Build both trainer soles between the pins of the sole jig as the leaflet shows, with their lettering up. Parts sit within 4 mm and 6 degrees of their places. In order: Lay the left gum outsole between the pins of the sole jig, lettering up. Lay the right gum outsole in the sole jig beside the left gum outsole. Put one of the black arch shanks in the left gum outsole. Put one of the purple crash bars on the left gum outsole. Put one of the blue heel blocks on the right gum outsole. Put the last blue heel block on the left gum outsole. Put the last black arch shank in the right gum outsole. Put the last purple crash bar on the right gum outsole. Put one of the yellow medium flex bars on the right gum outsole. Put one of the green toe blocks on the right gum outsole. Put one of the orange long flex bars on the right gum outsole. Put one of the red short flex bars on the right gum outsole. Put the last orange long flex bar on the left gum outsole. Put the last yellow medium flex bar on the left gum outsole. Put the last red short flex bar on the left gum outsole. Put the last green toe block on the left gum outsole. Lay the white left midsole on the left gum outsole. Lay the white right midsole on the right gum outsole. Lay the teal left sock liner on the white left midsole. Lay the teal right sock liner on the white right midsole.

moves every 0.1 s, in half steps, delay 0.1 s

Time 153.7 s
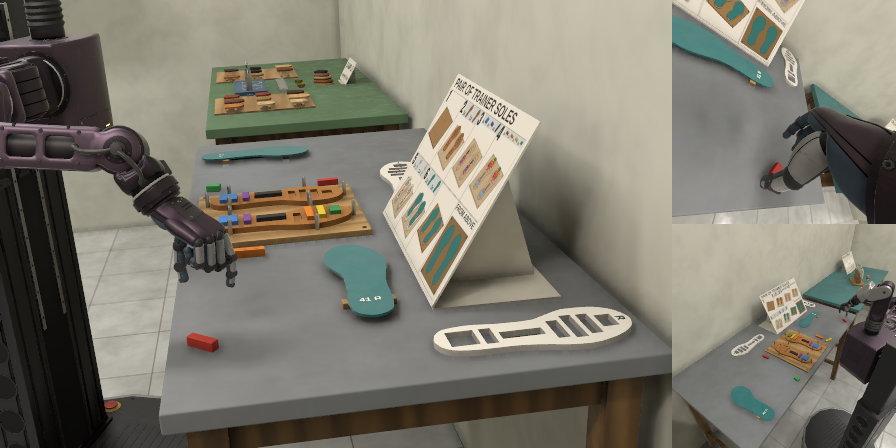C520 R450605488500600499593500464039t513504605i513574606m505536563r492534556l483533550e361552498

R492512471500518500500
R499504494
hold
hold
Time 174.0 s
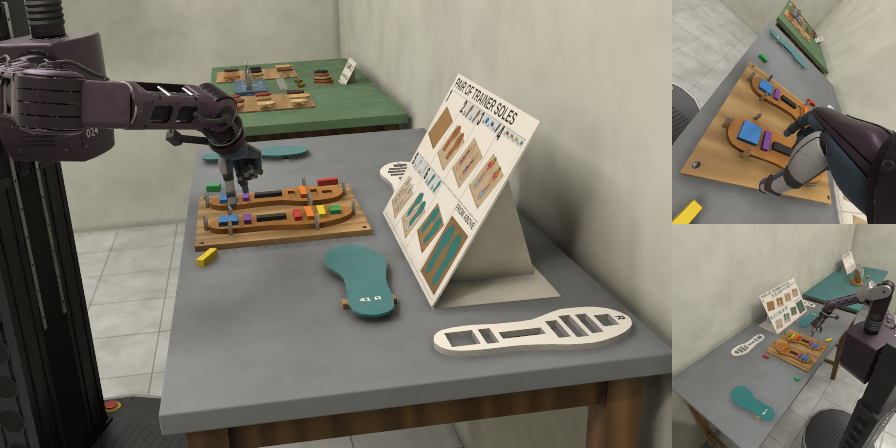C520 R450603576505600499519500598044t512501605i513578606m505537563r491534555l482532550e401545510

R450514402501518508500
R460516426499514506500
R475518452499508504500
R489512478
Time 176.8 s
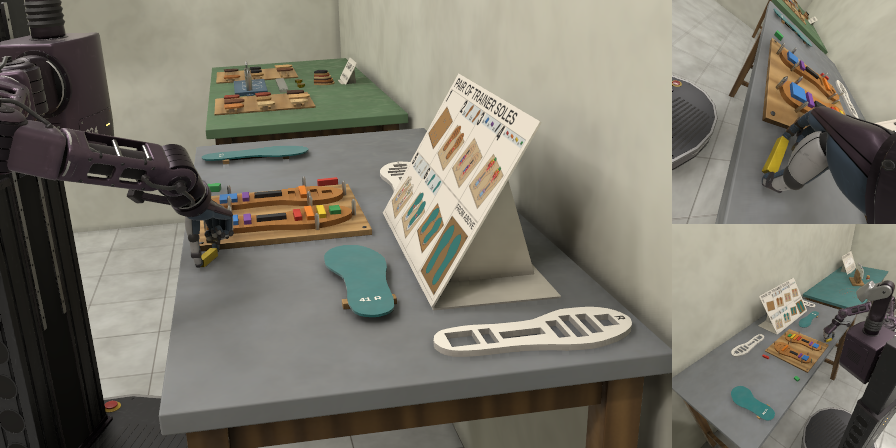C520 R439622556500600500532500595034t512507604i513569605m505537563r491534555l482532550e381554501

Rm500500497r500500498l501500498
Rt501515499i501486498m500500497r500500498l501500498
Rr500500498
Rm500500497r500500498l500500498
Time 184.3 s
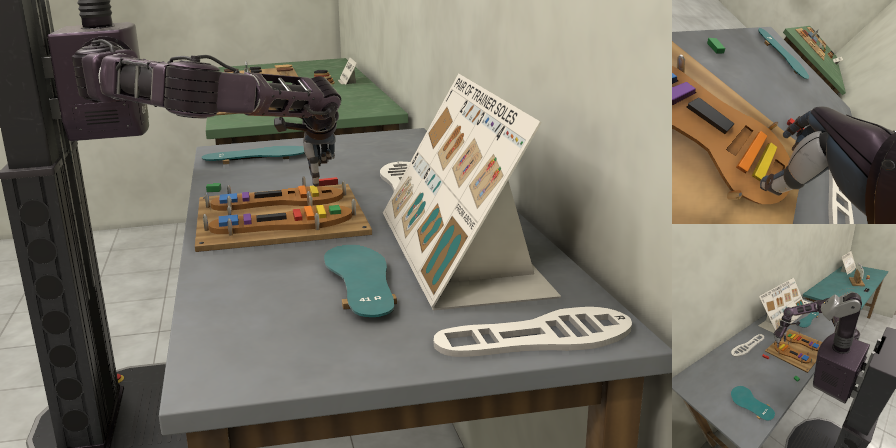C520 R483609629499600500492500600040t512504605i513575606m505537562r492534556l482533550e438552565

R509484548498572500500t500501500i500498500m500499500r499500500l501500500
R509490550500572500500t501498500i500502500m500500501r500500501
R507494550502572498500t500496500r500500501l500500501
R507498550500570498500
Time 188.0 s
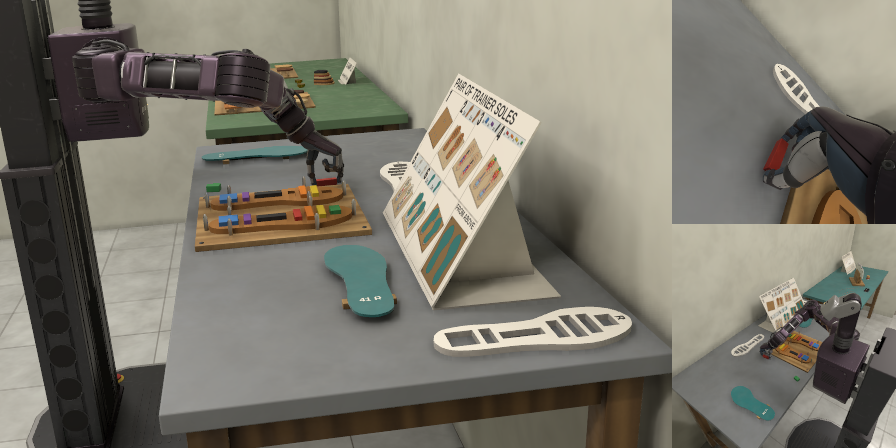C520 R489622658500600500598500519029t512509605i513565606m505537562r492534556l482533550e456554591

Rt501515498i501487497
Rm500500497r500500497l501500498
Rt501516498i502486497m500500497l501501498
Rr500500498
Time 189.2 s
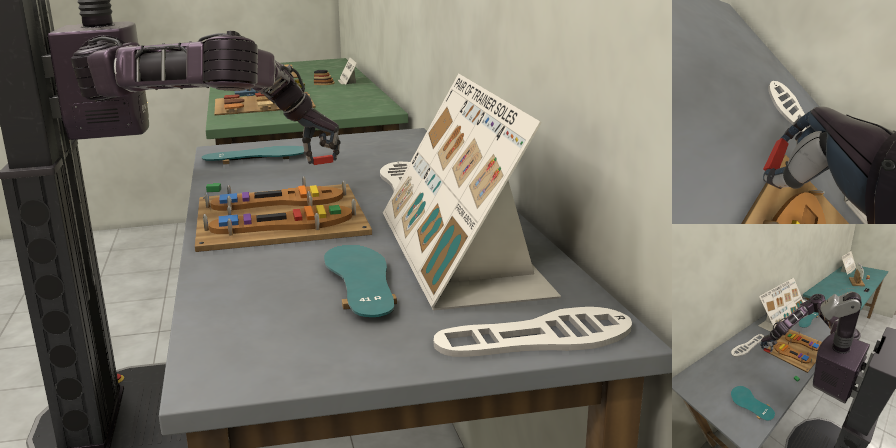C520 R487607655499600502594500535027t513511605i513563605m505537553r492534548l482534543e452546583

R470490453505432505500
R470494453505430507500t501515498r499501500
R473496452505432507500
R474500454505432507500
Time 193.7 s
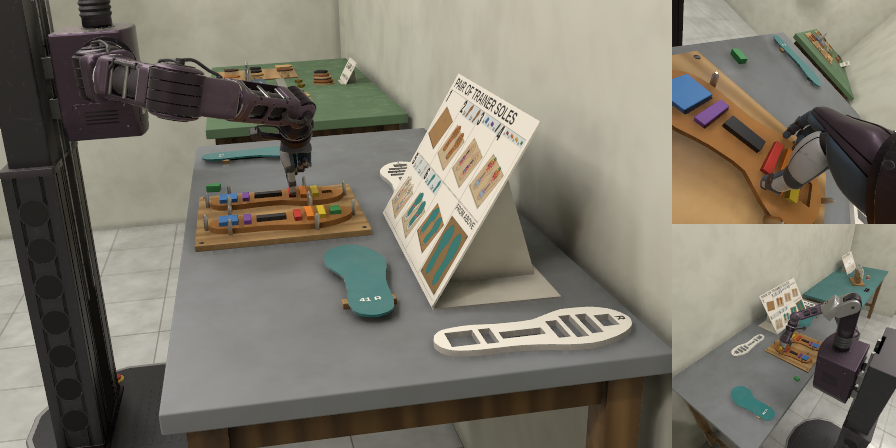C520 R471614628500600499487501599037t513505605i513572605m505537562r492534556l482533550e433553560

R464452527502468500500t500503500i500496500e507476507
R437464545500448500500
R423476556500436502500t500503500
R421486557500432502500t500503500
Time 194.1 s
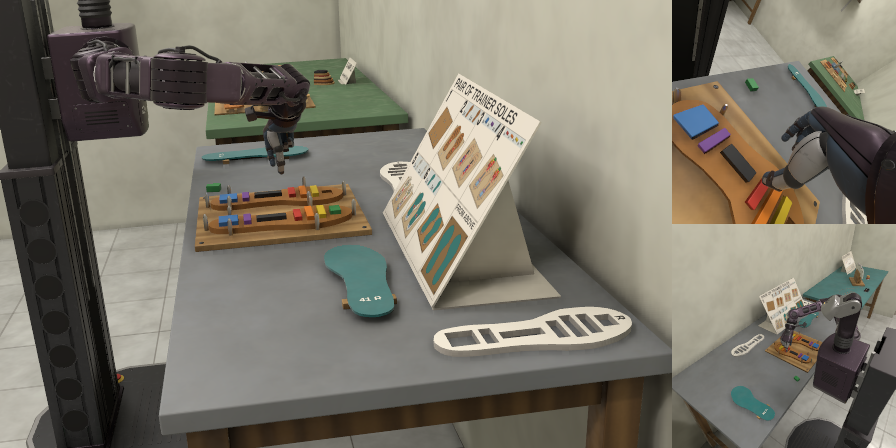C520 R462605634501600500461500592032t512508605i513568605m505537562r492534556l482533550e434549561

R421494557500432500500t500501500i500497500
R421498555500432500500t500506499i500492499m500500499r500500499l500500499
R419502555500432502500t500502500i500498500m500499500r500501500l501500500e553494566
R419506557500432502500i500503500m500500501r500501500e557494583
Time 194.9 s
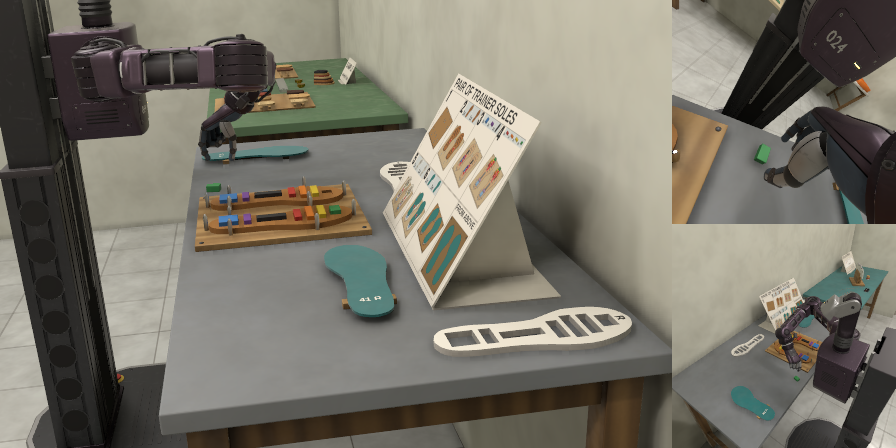C520 R429606658500600499402500518027t512512605i513567605m505537563r492534556l482533550e456548590

R480512513502484502500
R493504505
R498500502500500500500
hold
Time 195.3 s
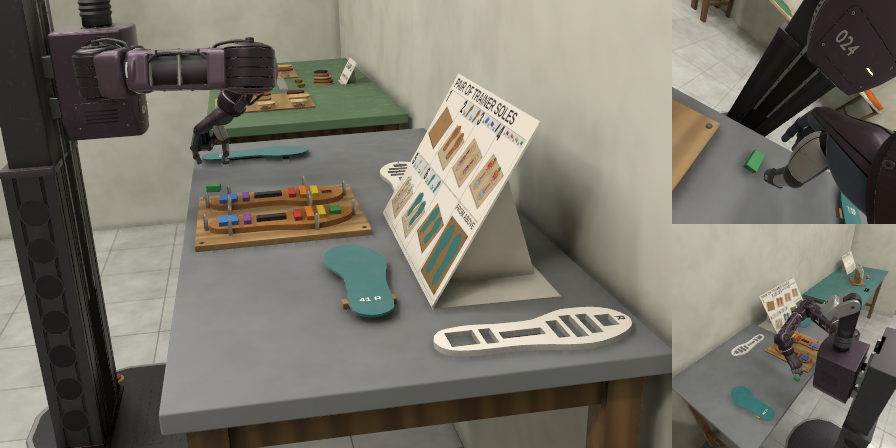C520 R426608660499600500400499507028t512511605i513567605m505537563r492534556l482533550e459551598

R500502502
R500514500
R499528496e500512498
R497544493
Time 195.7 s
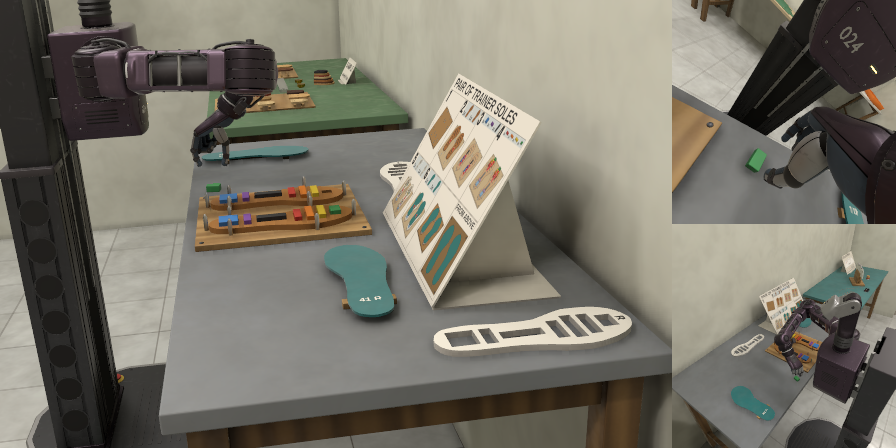C520 R426610660500600500400500507028t512511605i513567605m505537563r492534556l482533550e459551598

R497554493
R499550496
R500536500
R498518502
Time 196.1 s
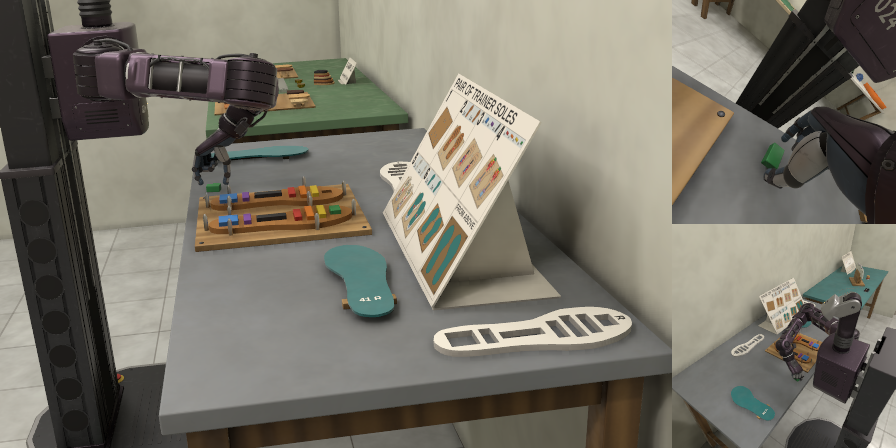C520 R426620658499600500400500508028t512511605i513567605m505537563r492534556l482533550e458557597

R498506502
hold
Rt500506500i500495500
hold
Ri500495500
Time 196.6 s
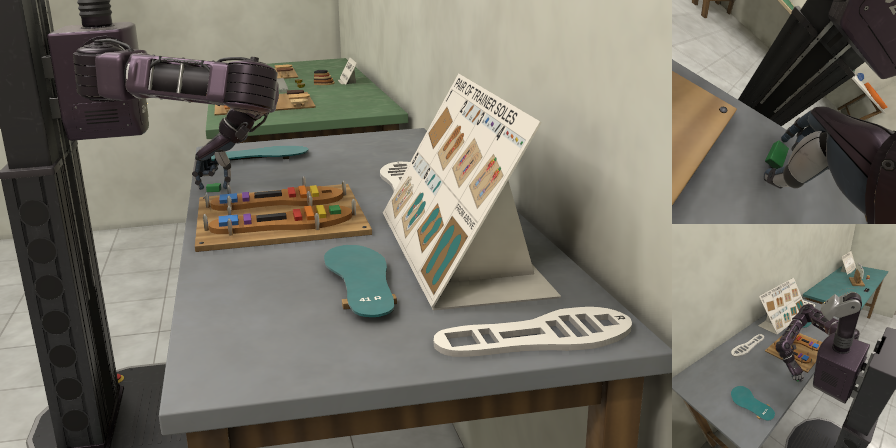C520 R426622658500600500400500507026t512513605i513566605m505537563r492534556l482533550e458559598

Rt500505500i500495500
Rt500504500
Rt500504500i500496500
Rt500501500i500499500r500500499
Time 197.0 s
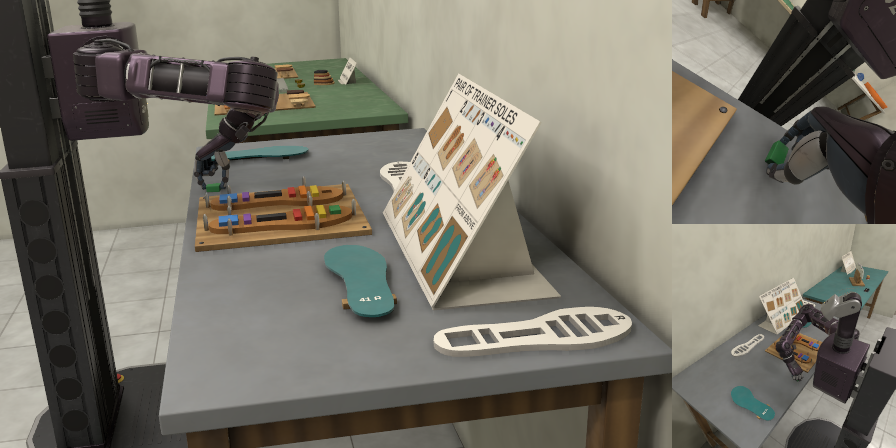C520 R426622658500600500400500507017t512519605i513560605m505537563r492534556l482533550e458559598

Rt501506499i501494499m500500499l500500499
Rt501511497i501489497m500500497r500500497l501500498
Rt501513496i501487496
Rm500500497r500500497l501500498
Rt501514497i502487497m500500497l501500498
Rr500500498
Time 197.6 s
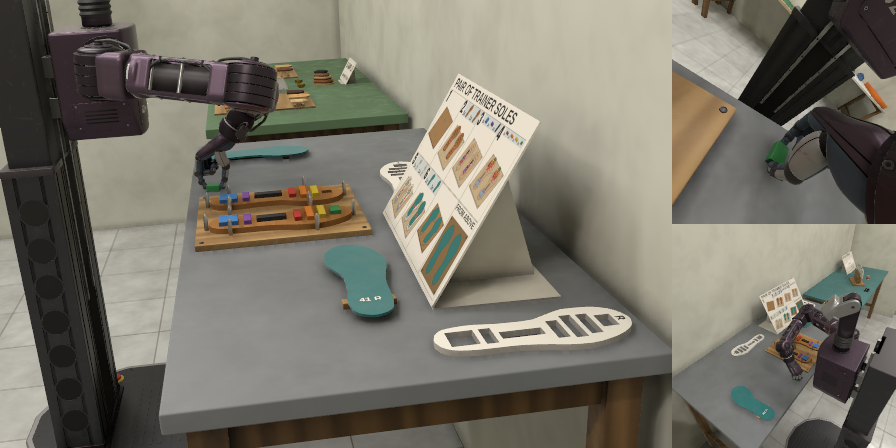C520 R426622658500600500400500507015t513520604i512558605m506537560r492534553l482533548e458559598

Rm500500497r500500498l500500498
hold
R500496502m500500497r500500498l500500498
R500478502e501480504
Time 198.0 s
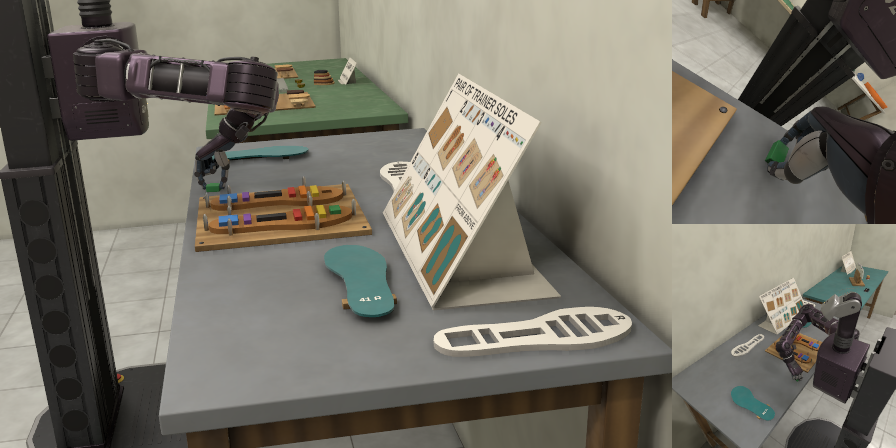C520 R426622658500600500400500507014t513521604i513558605m506537556r492534551l482533546e458559598

R502456500m500500498r500501498l500501498
R513430494498510500500
R533418485496522499500
R565438471494540501500m500501499r500501499l500501499e473452435
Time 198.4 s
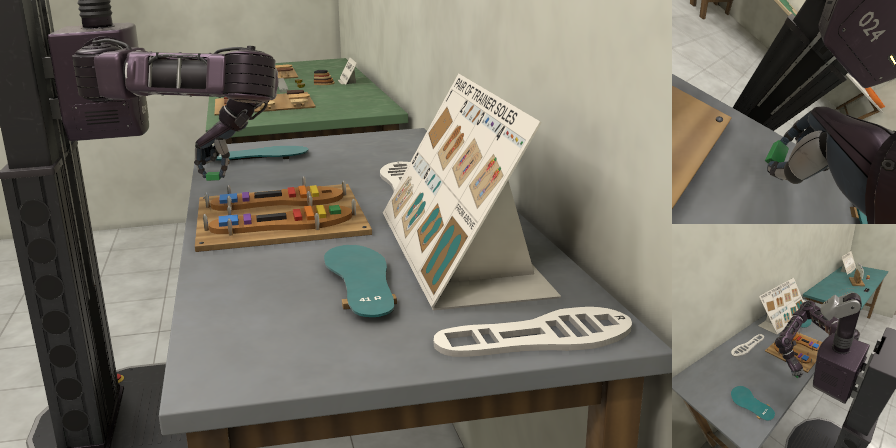C520 R427613658500600500401500510014t513521604i513558605m506537554r492534548l482534544e458553595

R593466459492556503500e466456430
R604484452492564503500e463472434
R608488451492566503500e466490443
R608494453493566505500r499501499e472502456
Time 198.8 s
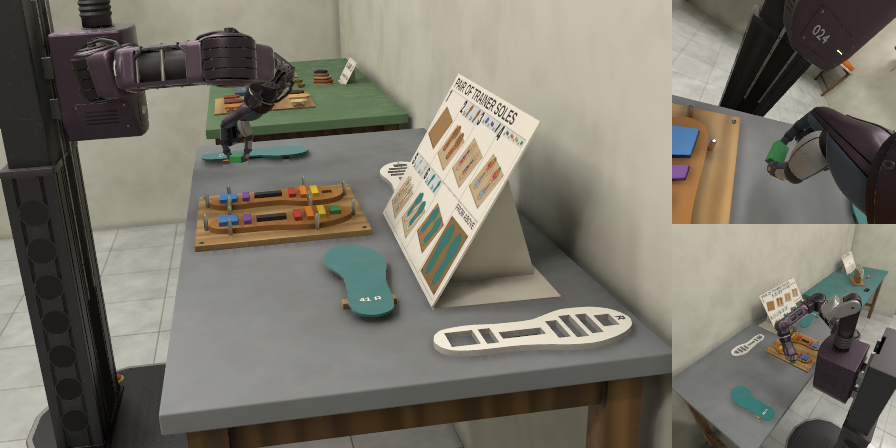C520 R445603649497600495411500546015t513521604i513558605m506538553r492535548l482535543e451544582

R608500453493566505500e479508467
R608508451493568505500e485508478
R606512449493568505500e492510487
R604514450493564505500e499514496
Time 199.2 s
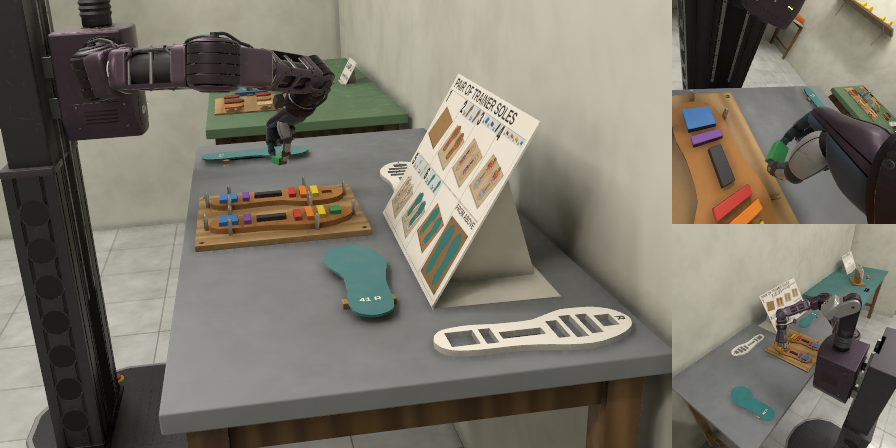C520 R468603638490599494444499583015t513521604i513558605m506538553r491536547l482535543e446545575

R597516456495560505500e504516503
R569528470497544504500e505522505
R537536483498524502500
R513526494
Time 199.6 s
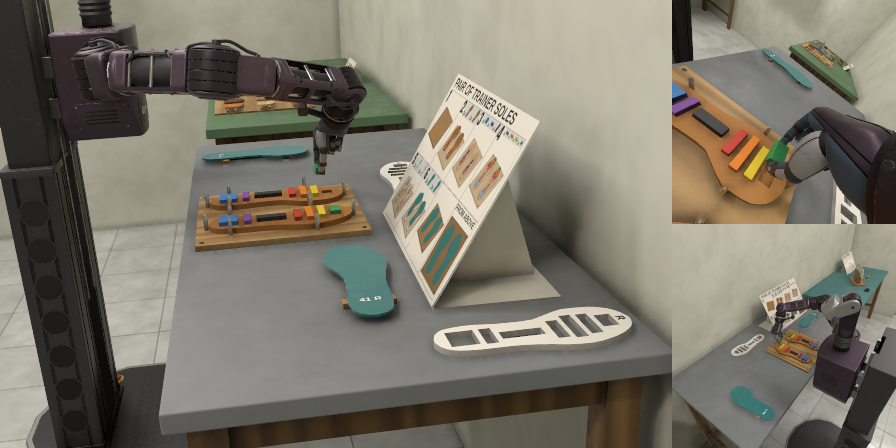C520 R487607629483598497482500598015t513521604i513558605m506538553r491536547l482535543e447549575

R502510500
hold
hold
hold
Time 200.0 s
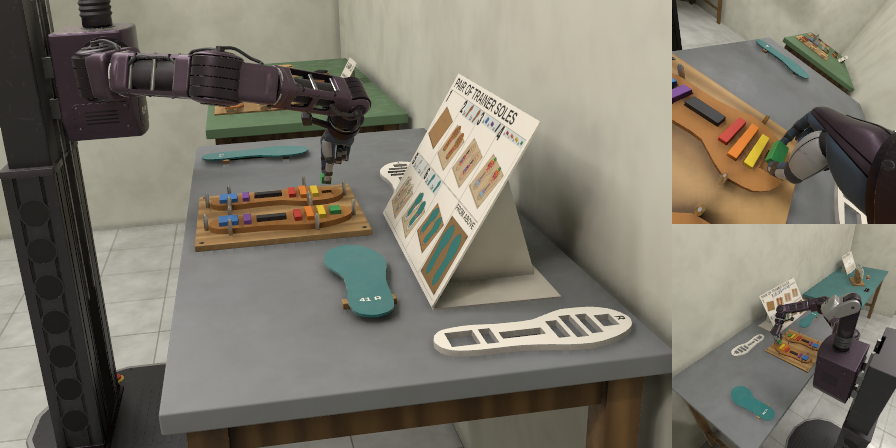C520 R489611628483598497486500599015t513521604i513558605m506538553r491536547l482535543e447551575

hold
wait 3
R499508504490500499500
R501518504484500498500
R501518504488500496500
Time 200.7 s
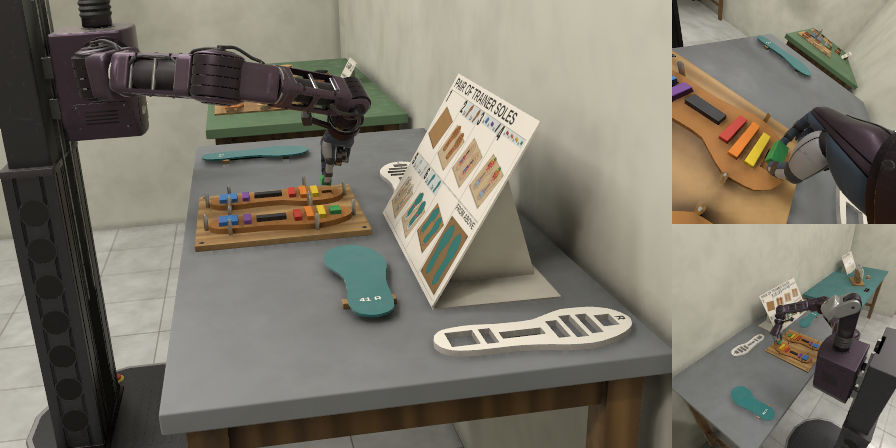C520 R489612628483598493486505599015t513521604i513558605m506538553r491536547l482535543e448550576

R500516502
R496512501
R498510502
R499506504
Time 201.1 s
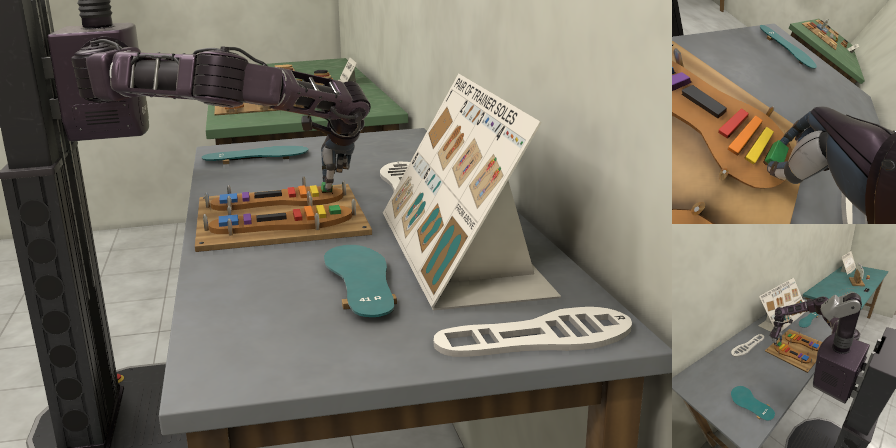C520 R489615628484598490486508599015t513521604i513558605m506538553r491536547l482535543e449551577

R501502504500500498500
R496502501513500482500
R490504497523500469500t500510498i501490498
R491500495518500476500t499504499i500497499
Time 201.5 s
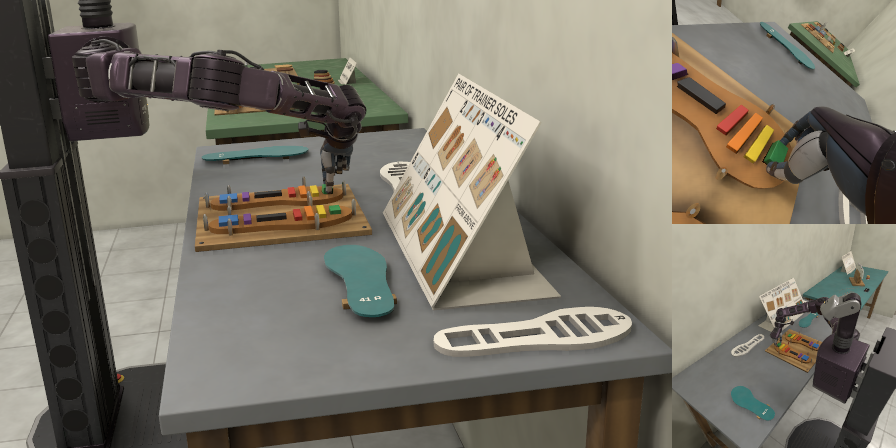C520 R490617628493600496487503599015t513520605i513557605m506538553r491536547l482535543e447552575

Rt500499500i500501500
Rt500497500i500503500
Rt500496500i500505500
R498498502t500492500i500508500m500499504r500500501l500499501
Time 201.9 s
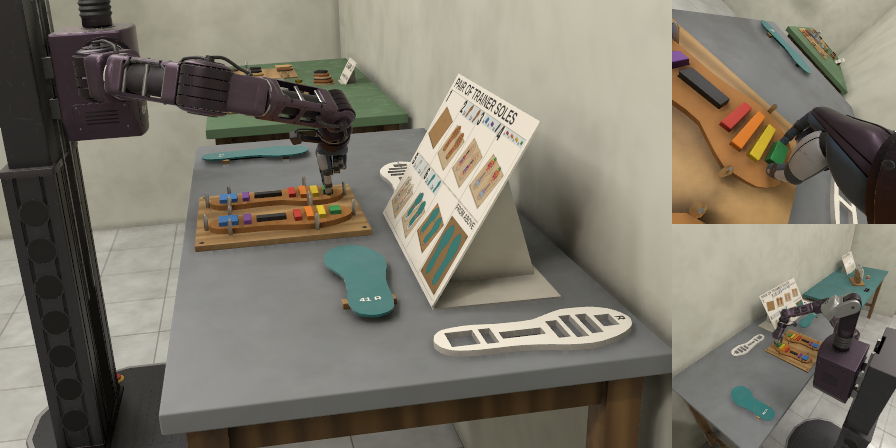C520 R489617628500600501487499599019t513518605i513561605m506538553r491536547l482535543e443554570

Ri500505500m500498506r500498505l500498505
Rt500496500m500499506r500499504l500499503
Rm500500505r501498504l500500502
Rt500501500m500501504r501498503l501499502
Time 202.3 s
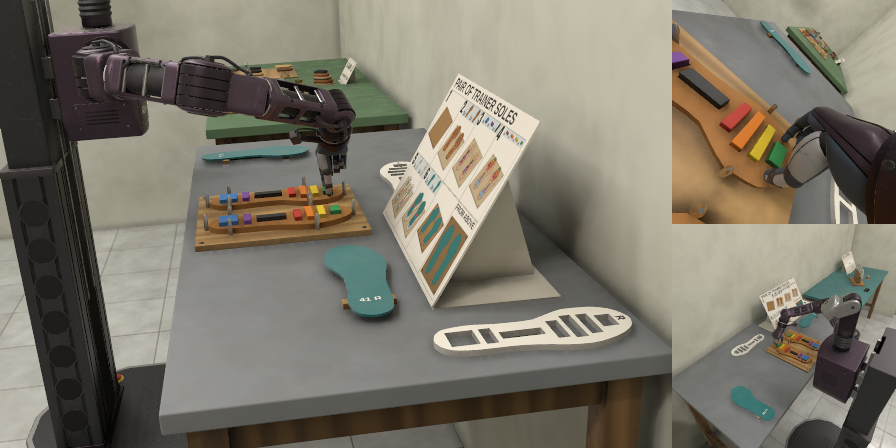C520 R489617628500600501487499599027t512511605i513566605m506536559r491534551l481533546e443553570

Rr500499503l501499503
Rr500501503l501500503
Rr500501501l500500502
Rr500501501
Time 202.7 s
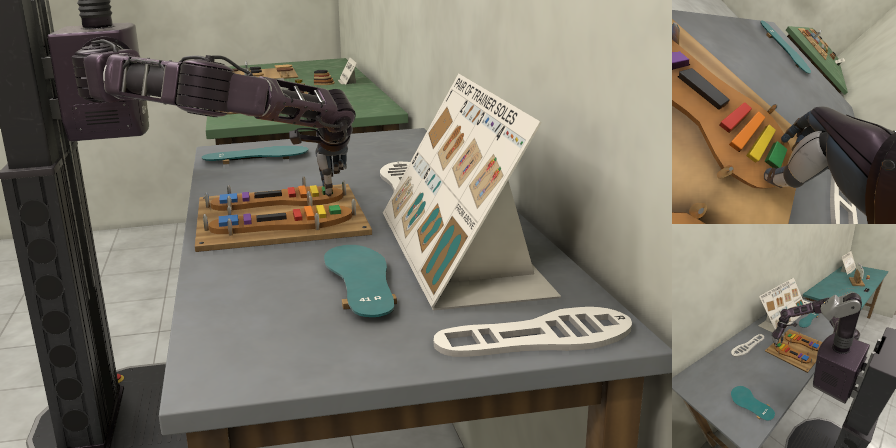C520 R489617628500600501487499599027t512512605i513566605m506537562r492534555l482533549e443553570

hold
R498498502
R498492502
R498482502
R498472502
R498464502498500498500e496476497
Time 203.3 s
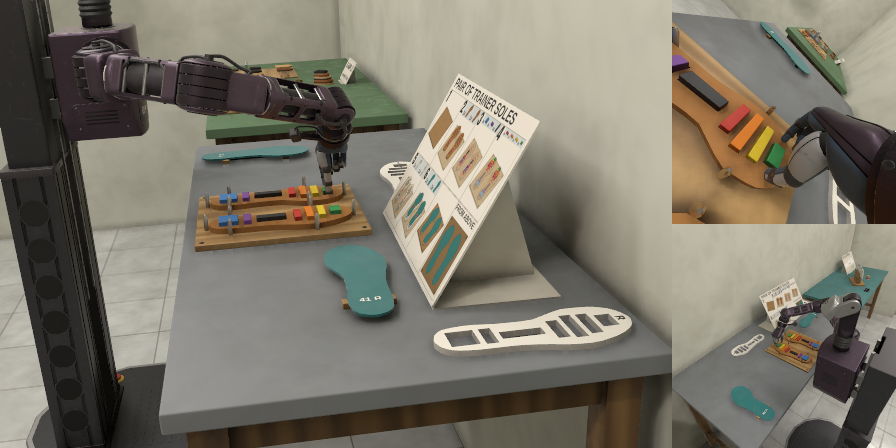C520 R489615628500600501487499599027t512512605i513566605m506537562r492534555l482533550e443553569

R500458502
R500458502
R498472502
hold
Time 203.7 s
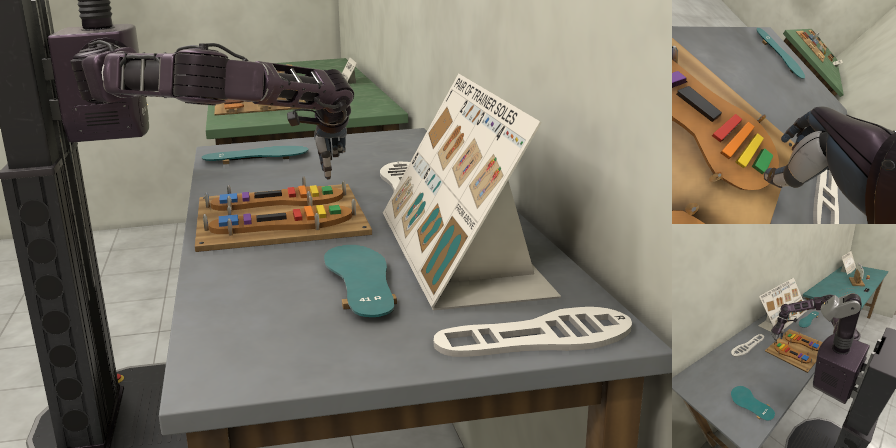C520 R489607628501600500487500599027t512512605i513566605m506537562r492534555l482533550e442548569

hold
hold
Rt500499500i500501500m500500501
Rt500494501i501507501m499500510
Rt500487501i504514501m498510528
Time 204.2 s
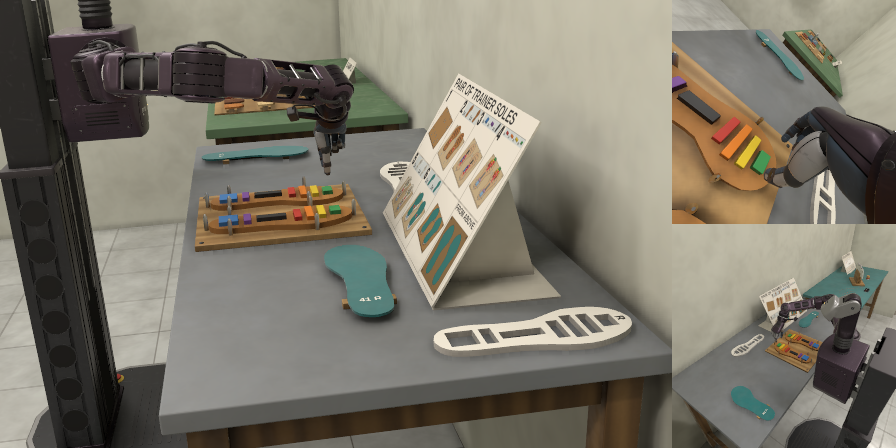C520 R489606628501600500487500599028t512512605i513567605m506537563r492534555l482533550e442548569

Rt500481499i506519499m499535539
Rt500484498i505512499m500546531
Ri504508498m502541513
Rm502523502
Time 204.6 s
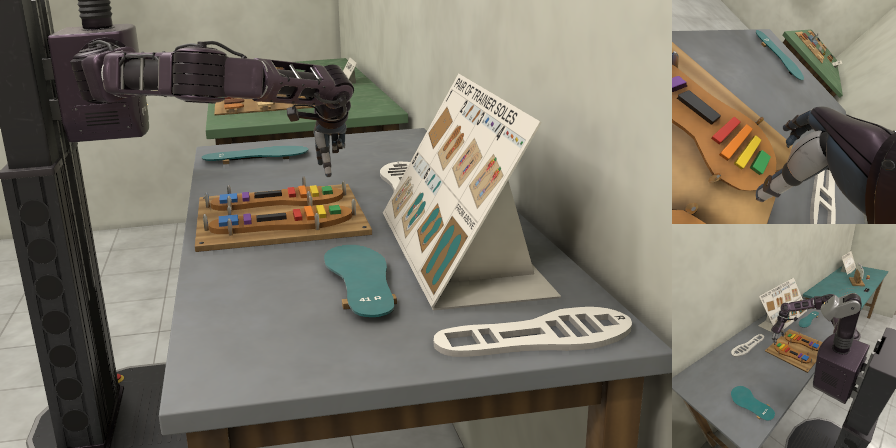C520 R489606628501600500487500599076t512492604i518586605m504574606r492534555l482533550e442548569

hold
hold
Ri500501500
R503498505500506500500t500501501i500499501m500498500
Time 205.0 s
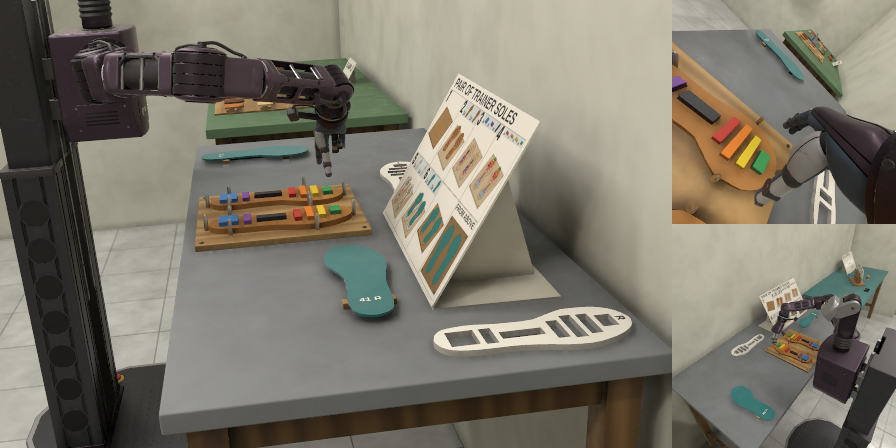C520 R489606628501600500487500599081t512490603i520589604m506589606r492534555l482533550e442548569

R516496512500520500500
R531494525500536500500
R547494539500556500500
R558492547500568500500e522472529
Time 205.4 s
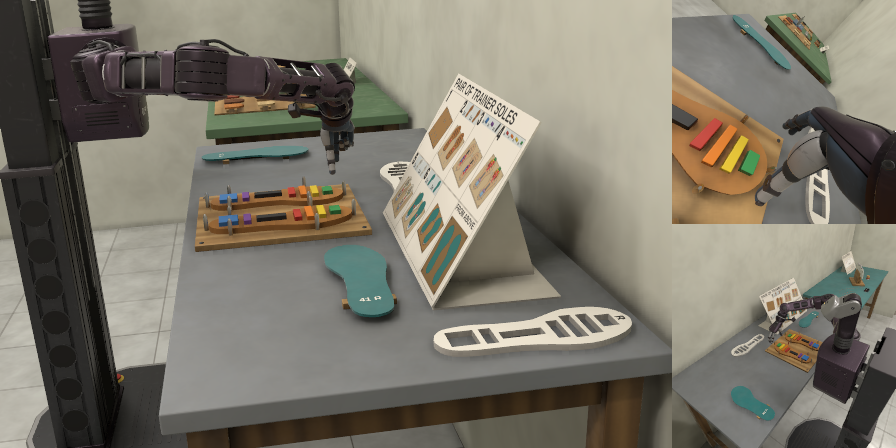C520 R494605631500600500506500600081t512491604i520588605m506588606r492534555l482533550e443547570

R563490552500574500500e525456540
R563492552500576498500e529450553
R563496552498576498500e532462561
R564498550500576498500e533484563
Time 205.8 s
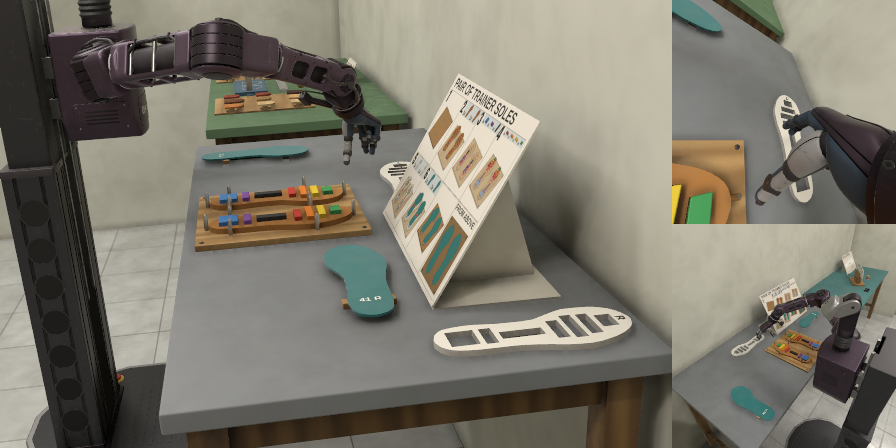C520 R508604641500600500557501582081t512491604i520588605m506588606r492534555l482533550e448539579

R565502552500576498500e536498572
R565504552500576498500e539512582
R565506552500578498500e535512594
R558512547500570498500e530516597
